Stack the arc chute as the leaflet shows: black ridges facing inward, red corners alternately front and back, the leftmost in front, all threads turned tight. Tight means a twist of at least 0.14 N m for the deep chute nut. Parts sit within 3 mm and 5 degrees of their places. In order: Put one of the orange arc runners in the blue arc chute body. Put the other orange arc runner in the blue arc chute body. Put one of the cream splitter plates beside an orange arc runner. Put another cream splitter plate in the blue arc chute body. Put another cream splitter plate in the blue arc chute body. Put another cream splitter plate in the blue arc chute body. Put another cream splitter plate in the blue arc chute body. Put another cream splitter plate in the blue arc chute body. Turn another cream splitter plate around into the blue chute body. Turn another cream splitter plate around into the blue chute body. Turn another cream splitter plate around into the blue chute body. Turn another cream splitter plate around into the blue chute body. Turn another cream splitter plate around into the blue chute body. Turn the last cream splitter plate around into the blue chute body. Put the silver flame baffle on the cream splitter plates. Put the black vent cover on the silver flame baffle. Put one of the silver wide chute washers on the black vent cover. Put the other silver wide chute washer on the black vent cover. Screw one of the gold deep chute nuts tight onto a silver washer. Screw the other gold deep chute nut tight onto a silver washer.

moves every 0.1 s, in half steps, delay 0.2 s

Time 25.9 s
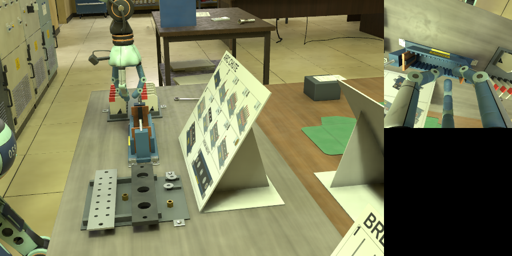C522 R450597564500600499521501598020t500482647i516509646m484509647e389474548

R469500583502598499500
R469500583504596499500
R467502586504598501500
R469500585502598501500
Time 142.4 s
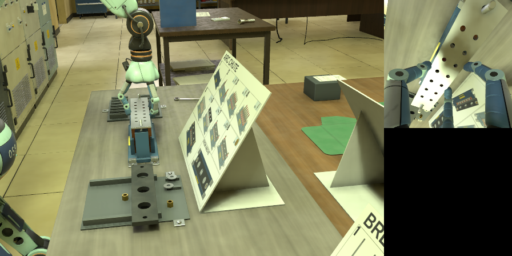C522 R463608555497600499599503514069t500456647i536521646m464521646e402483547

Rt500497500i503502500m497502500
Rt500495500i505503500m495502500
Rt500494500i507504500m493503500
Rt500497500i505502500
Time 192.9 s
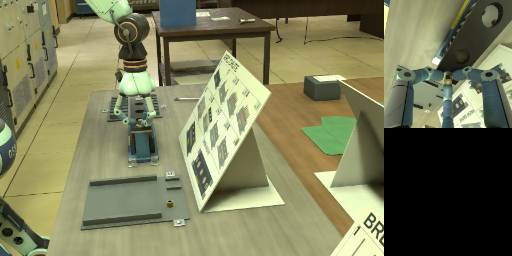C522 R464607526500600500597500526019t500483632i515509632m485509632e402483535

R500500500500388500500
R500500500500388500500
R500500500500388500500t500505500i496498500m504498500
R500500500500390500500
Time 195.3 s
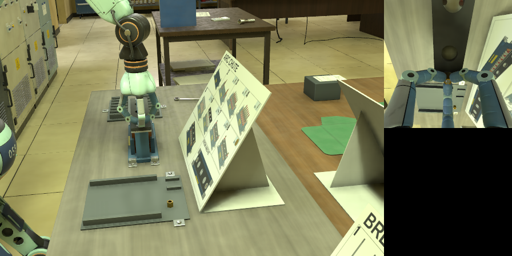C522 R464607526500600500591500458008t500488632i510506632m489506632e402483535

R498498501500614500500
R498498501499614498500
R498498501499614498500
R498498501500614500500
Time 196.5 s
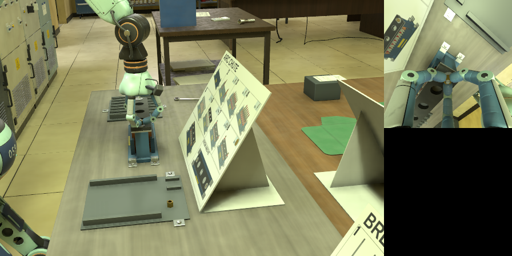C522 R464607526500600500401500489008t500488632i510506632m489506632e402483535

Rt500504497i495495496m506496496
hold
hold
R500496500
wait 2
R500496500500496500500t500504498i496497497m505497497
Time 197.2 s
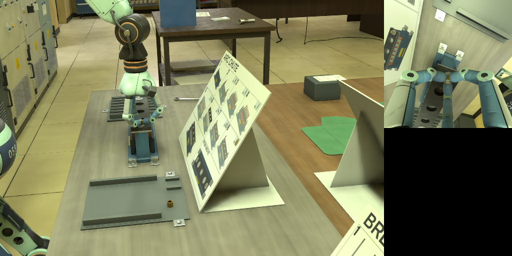C522 R464607526500600500400500499009t500487632i510506632m489506632e402483535

R500496500500494500500t500501499i499499499m502499499
R500496500500494500500t500499500i501501500m499501500
R498498501500486500500t500497500i503502500m497502500
R498500501500448500500t500496499i503502499m497502499
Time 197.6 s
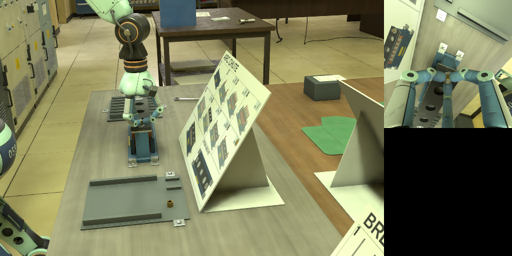C522 R464607526500600500400500496010t500487632i511506632m488506633e402483535

R500500500500408500500i503501500
R500500500500392500500t500498500i502501500m498501500
R500500500500388500500m499501500
R500500500500390500500i501501501
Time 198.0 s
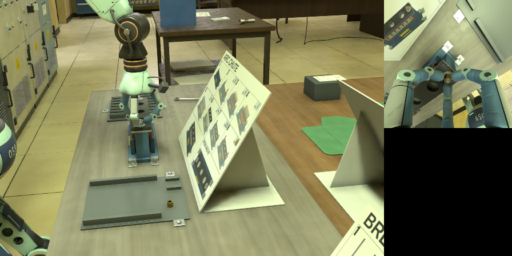C522 R464606526500600500414500450017t500483632i514508632m485508632e402483535

R500500500500390500500
R500500500500388500500
R500500500500388500500
R500500500500390500500
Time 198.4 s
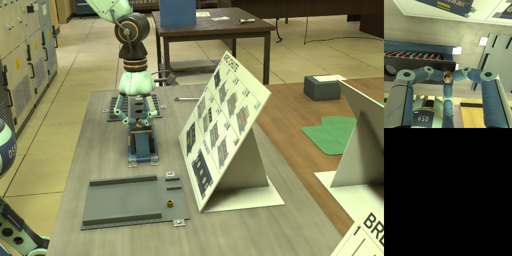C522 R464606526500600500481500402019t500482632i515508633m485509632e402483535

R500500500500388500500
R500500500500388500500
R500500500498388501500
R500500500498390501500
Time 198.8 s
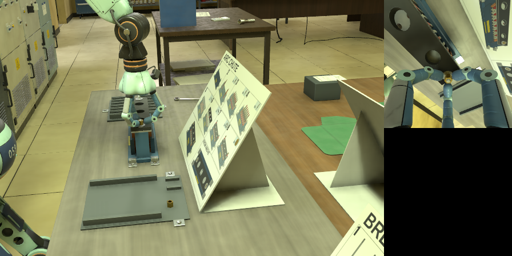C522 R464606526500600500562500422019t500482632i515508633m485509632e402483535

R500500500500388500500
R500500500500386500500
R500500500500388500500
R500500500500390500500
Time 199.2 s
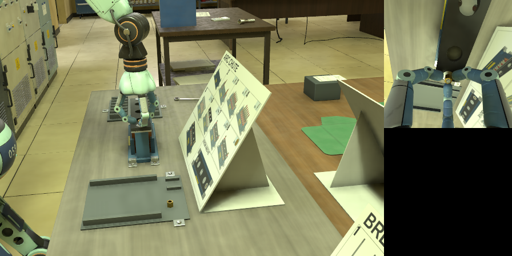C522 R464606526500600500600500495019t500482632i515508633m485509632e402483535

R500500500498388501500
R500500500498388501500
R500500500498390501500
R500500500500390500500
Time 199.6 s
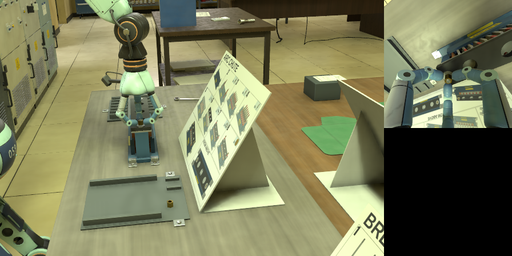C522 R464606526500600500569500572019t500482632i515508633m485509632e402482535

R500500500501388502500t500505500i496498500m504498500
R500500500498386501500
R500500500498394501500t500505500i495498500m504498500
R500500500500432500500t500499500i495497500m500501500
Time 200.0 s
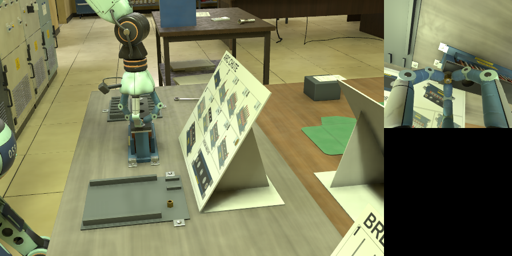C522 R464606526500600500492500600015t500485632i514508633m486508633e402483535

R500500500500472500500t500500499i499499499m501499499
R500500500500490500500t500503498i496497497m505497497
R500500500500502500500t500505498i495497495m507496496
R500500500500546500500t500505497i494496494m507496495
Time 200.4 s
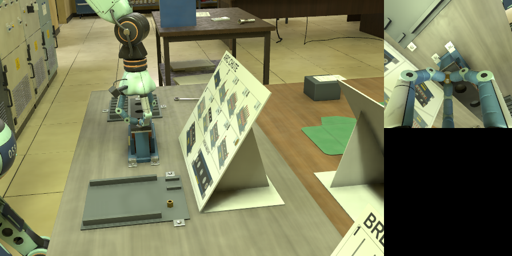C522 R464606526500600500451500587012t500486632i511506633m487507633e402483535

R500500500500590500500i493496494
R500500500500610500500t500505497i493496495m507496495
R500498500500616500500t500505497i492496495m508495495
R500498500502616499500t500506497i491495494m509495494
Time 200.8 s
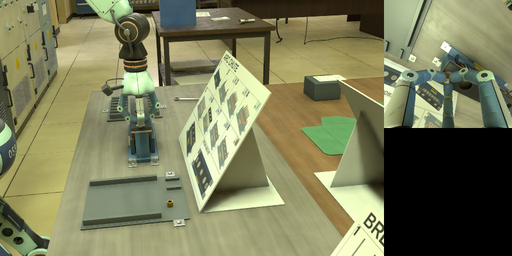C522 R464607526500600500493500600009t500487632i510506632m489507632e402483535

R499498498502616499500t500506496i491495493m509494493
R499498498500614500500
R500500500500612500500i491494493
R499498498500614500500
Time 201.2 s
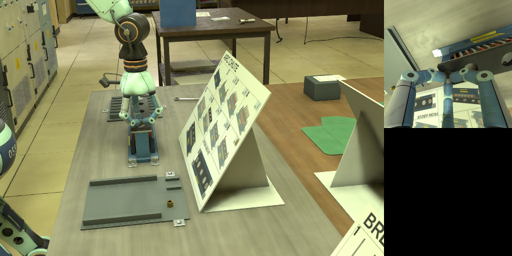C522 R464607526500600500572500569008t500488631i510506632m489507632e402483535

R499498498500614500500
R499498498500614500500
R498498499501614498500
R498498499501614498500
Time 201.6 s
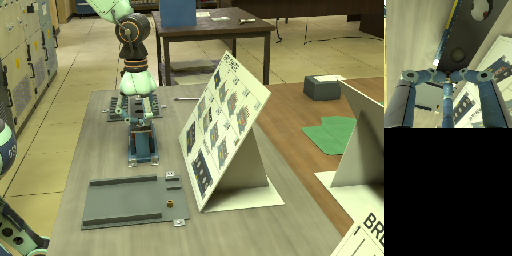C522 R464607526500600500599500489008t500488631i510506632m489506632e402483535

R498498499500616500500
R498498499500614500500
R498498501502614499500
R498498501502614499500
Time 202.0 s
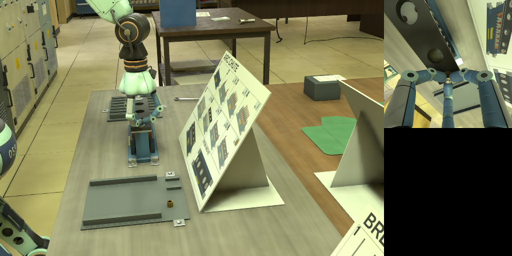C522 R464607526500600500555500417008t500488632i510506632m489506632e402483535

R498498501500616500500
R498498501500614500500
R498498501500614500500
R498498501500616500500
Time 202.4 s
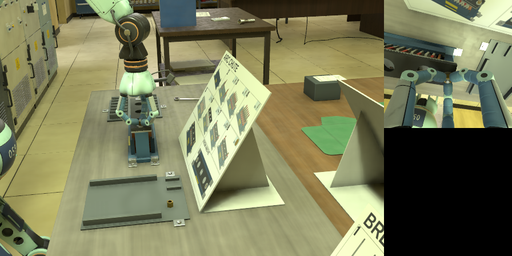C522 R464607526500600500472500404008t500488632i510506632m489506632e402483535

R498498501500614500500m509496493
R498498501499614498500
R498498501499606498500
R500498500500568500500
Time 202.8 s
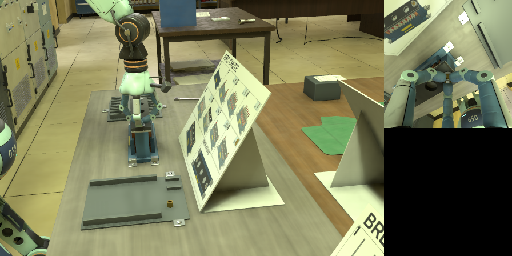C522 R464607526500600500409500459008t500487632i510506632m489506632e402483535

hold
Ri492496495m508496495
Rt500504497i494497496m506497496
Rt500503498i495498497m505498497
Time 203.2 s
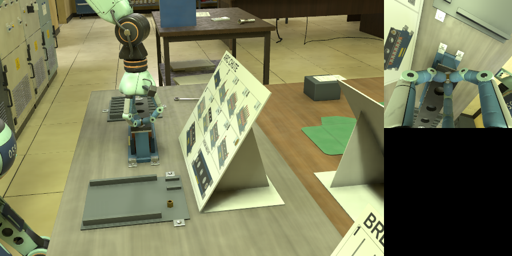C522 R464607526500600500400500499008t500487632i510506632m489506632e402483535

R500498500500498500500t500501499i498499499m502499499
R498498501500494500500t500499500i501500500m499500500
R498498501500492500500t500497500i503501500m497501500
R500498500500486500500t500496499i503502499m497502499
R500500500500450500500
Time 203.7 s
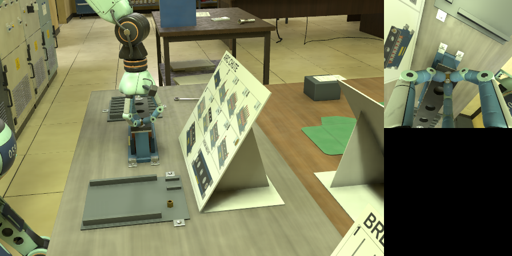C522 R464607526500600500400500496011t500486632i511506633m488507632e402483535

R500500500500410500500t500499500i503502500m498501500
R500500500500392500500t500500501
R500500500500386500500t500500501
R500500500500388500500t500499501
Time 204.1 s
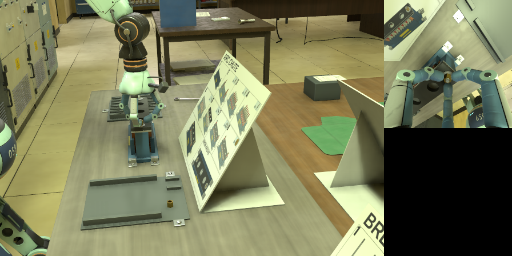C522 R464606526500600500413500450018t500483631i514509632m486508632e402483535

R500500500500390500500m499501501
R500500500500388500500
R500500500500386500500
R500500500498388501500
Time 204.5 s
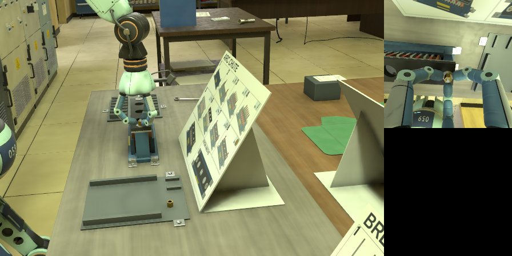C522 R464606526500600500481500402019t500482633i515509633m485509632e402483535

R500500500498388501500
R500500500500388500500
R500500500501388502500
R500500500501388502500
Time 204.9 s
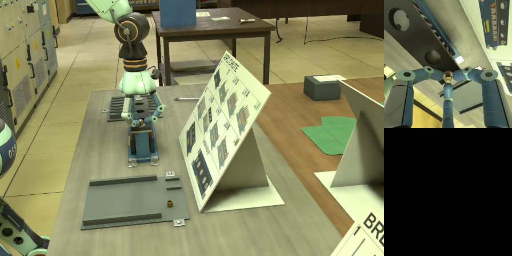C522 R464606526500600500561500421020t500482633i515509633m484509633e402483535

R500502500500388500500
R500500500500388500500
R500500500498388501500
R500500500500388500500
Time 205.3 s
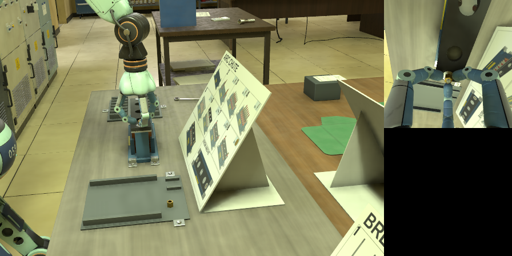C522 R464607526500600500600500495020t500482633i515509633m484509633e402483535

R500500500500390500500
R500500500500390500500
R500500500498388501500
R500500500498388501500
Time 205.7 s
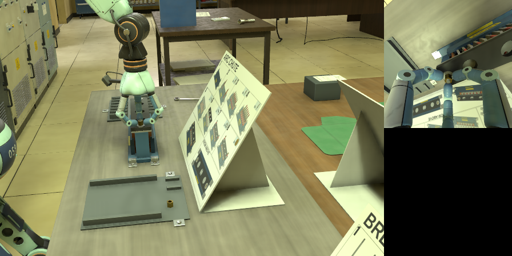C522 R464606526500600500569500572020t500482633i515509633m484509633e402483535

R500500500500388500500t500505500i496497500m504497500
R500500500500388500500
R500500500500398500500t500505500i496497500m504497500
R500500500500432500500t500499500i495498500m501500500
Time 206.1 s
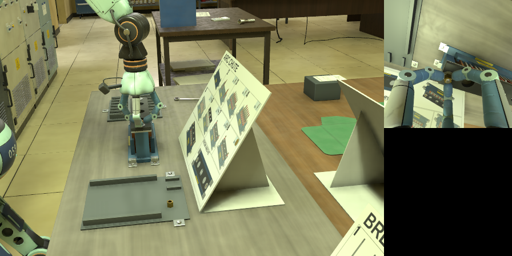C522 R464606526500600500491500600016t500485633i514508633m486508633e402483535

R500500500500472500500t500499500i495498500
R500500500500490500500t500503498i496498497m505497497
R500500500500502500500t500509494i490494491m512493491
R500500500500544500500t500512492i486492487m516491487
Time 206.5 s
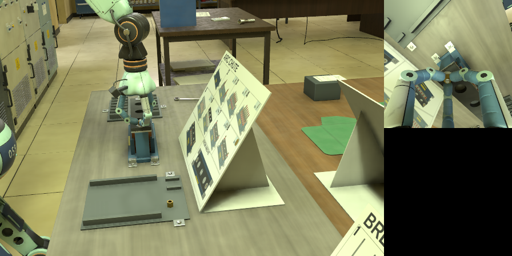C522 R464606526500600500451500587011t500485633i510506634m487507633e402483535

R500500500500588500500m514492488
R500498500500608500500m515492488
R500498500500612500500t500512492i485490486m517491486
R500498500500612500500t500513491i483489484m519490484
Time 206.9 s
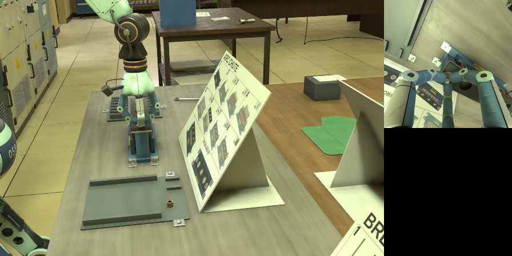C522 R464607526500600500492500600008t500488632i509506632m489506632e402483535

R500498500500612500500t500514490i482489483m520490483
R499498498500610500500
R499498498500608500500
R499498498502610499500
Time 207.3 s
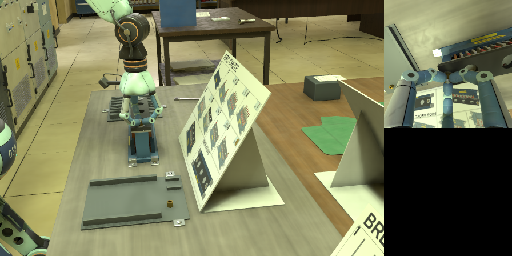C522 R464607526500600500570500572008t500488632i509506632m489506632e402483535

R499498498502610499500
R499498498500610500500
R499498498500610500500
R499498498499610498500
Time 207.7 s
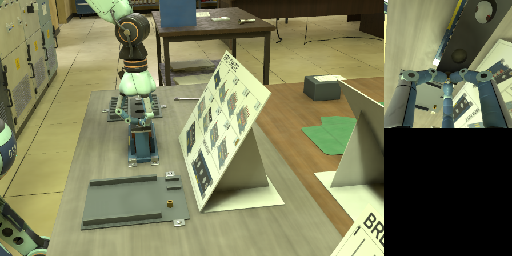C522 R464607526500600500600500495008t500489632i509507632m489507632e402483535

R499498498499610498500
R498498499502610499500
R498498499502610499500
R498498499500610500500
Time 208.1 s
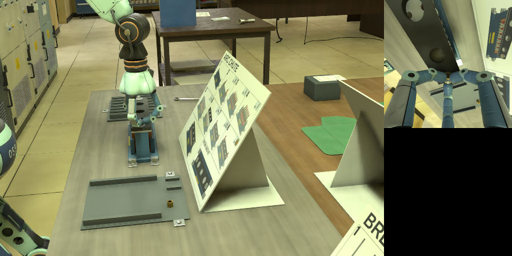C522 R464607526500600500563500422008t500489632i509507632m489506632e402483535

R498498499500610500500
R498498499500612500500
R498498499500612500500
R496498499500610500500
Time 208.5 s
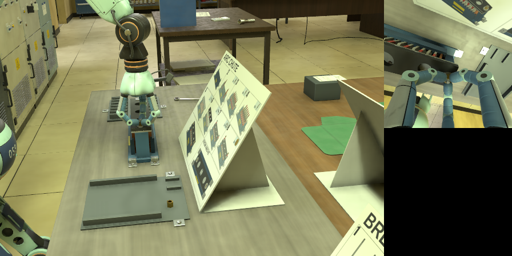C522 R464607526500600500484500401008t500489632i509506632m489506632e402483535

R496498501499612498500i482488483m520490482
R498498501499610498500
R498498501502602499500
R498498501502564499500
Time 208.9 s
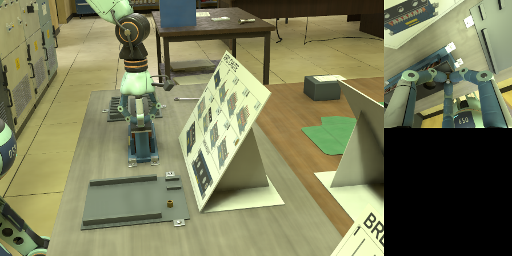C522 R464607526500600500415500447008t500488632i511506633m490507632e402483535

R498498499500524500500i479491483m518487482
hold
Rt500514488i478493481
R498498501500502500500
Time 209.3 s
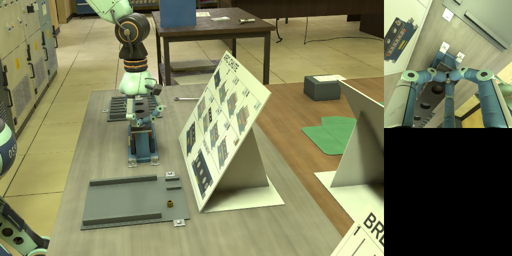C522 R464607526500600500401500483010t500488633i512504633m491510633e402483535

R498498501500516500500
R498498501500530500500i477493482m517485482
R498498499500522500500
Ri477495482m517484482
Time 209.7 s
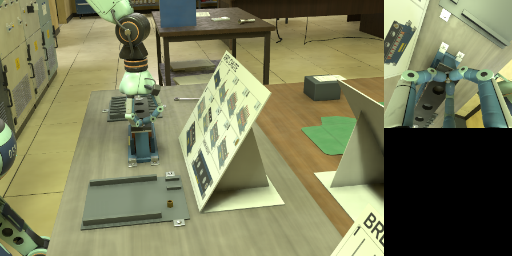C522 R464607526500600500400500492010t500488632i513503633m491510633e402483535

R498498501
Ri477496482m517483481
Rt500511492i483494487m513486487
R498498501499496498500t500504497i493499496m505495496
R498498501499494498500t500499500i501500500m499501500
R498498501500494500500t500497500i503502500m497502500
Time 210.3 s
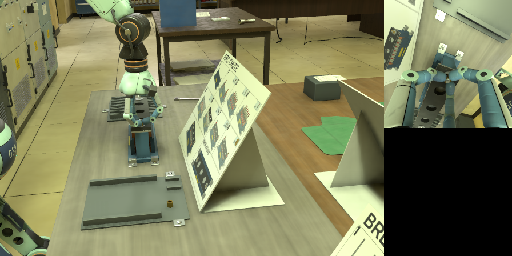C522 R464607526499600500400499499010t500487632i512503633m491510633e402483535

R498500501500486500500t500495500i504503500m495503500
R500500500500456500500m496502500
R500500500500426500500
R500500500500412500500i501502500m498499500
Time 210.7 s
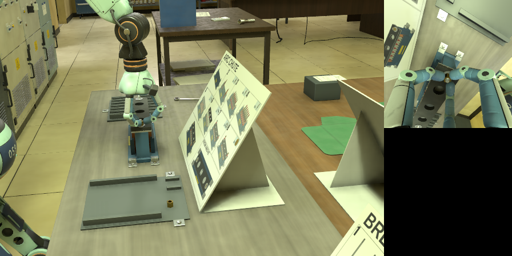C522 R464606526500600500400500492016t500484633i515504633m489512633e402483535

R500500500500408500500t500506500i494500500m502493500
R500500500500408500500t500505500i494500500m503494500
R500500500500414500500t500505500i494499500
R500500500500446500500t500499500i499500500m504497500
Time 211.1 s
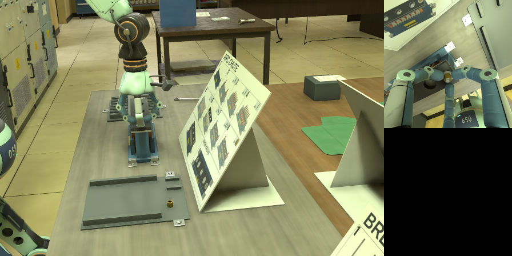C522 R464606526500600500424500435018t500483633i515506633m486511633e402483535

R500500500500478500500t500500499i498499498m501499499
R500500500500490500500t500506495i491494492m509495493
R500500500500494500500t500512492i485490487m514492488
Rm514493488
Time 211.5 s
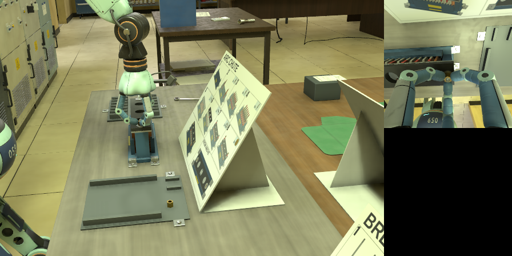C522 R464606526500600500458500409012t500485633i512507633m489506634e402483535

Rm514493489
Rt500512492i484489486m516492487
Rt500513491i482488484m517491485
R500500500500502500500t500515490i481487482m519490483
R500500500500520500500i481486482
R500500500500536500500
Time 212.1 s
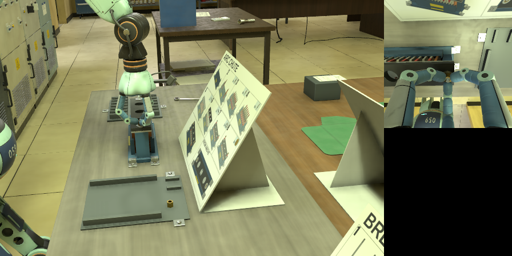C522 R464607526500600500460500408009t500487632i511507632m489506632e402483535

R500500500500526500500
R500500500500510500500
hold
hold
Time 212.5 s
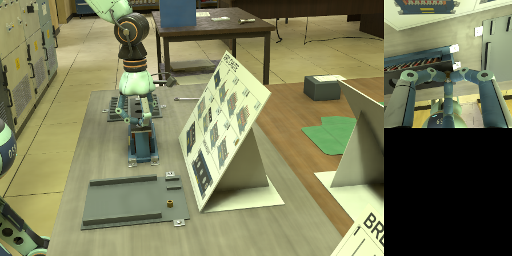C522 R464607526500600500445500417009t500487632i511506632m491507632e402483535

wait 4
R502502499500520500500
R502502499500538500500
R500500500500528500500
hold
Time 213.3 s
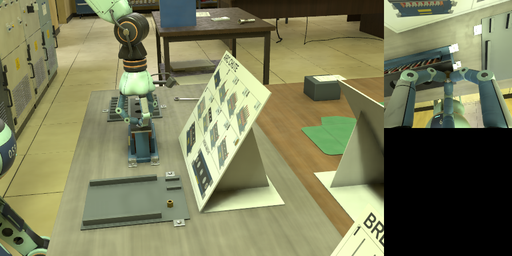C522 R464607526500600500438500421009t500487632i511505632m491507632e402483535

hold
R502500499500538500500i479490482m516488484
R502500499500570500500
R502500499500550500500
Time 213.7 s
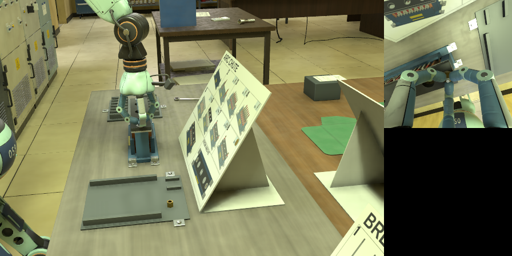C522 R464607526500600500429500430008t500487632i512504632m492507632e402483535

R500500500502520499500t500514489m515486484
hold
Ri478492482m514484483
R502502499500504500500
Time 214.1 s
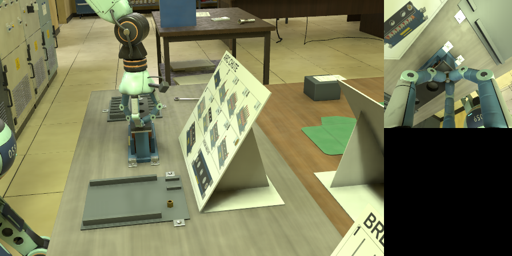C522 R464607526500600500409500458009t500487632i513503632m492509632e402483535

R502502499500522500500
R502502499500538500500i477493482
R502502499500528500500
Ri477494482m514483483
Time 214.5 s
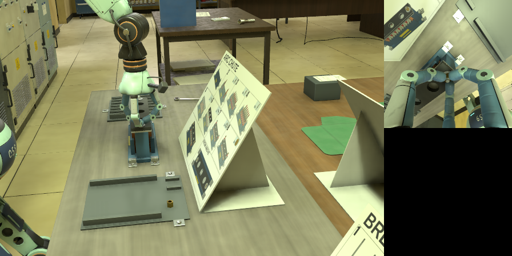C522 R464607526500600500407500464009t500487632i513503632m492509632e402483535

hold
Rm513482483
Rt500511492i481496488m513488488
R500502500500500500500t500504497i493498496m504495496
R500502500500496500500t500499500i501500500m499500500
R500502500500494500500t500497500i503502500m497502500
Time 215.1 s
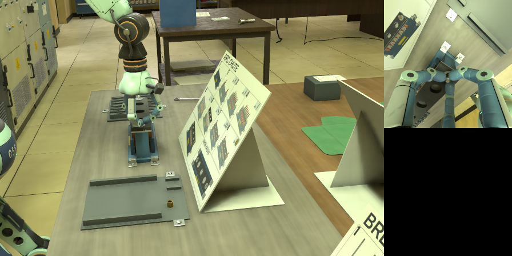C522 R464607526500600500403500475009t500487632i513503632m492509632e402483535

R499502498500494500500t500495500i505503500m495503500
R499500498t500493500i506506500m491502500
Rt500496500i503505500m493500501
Ri501504500
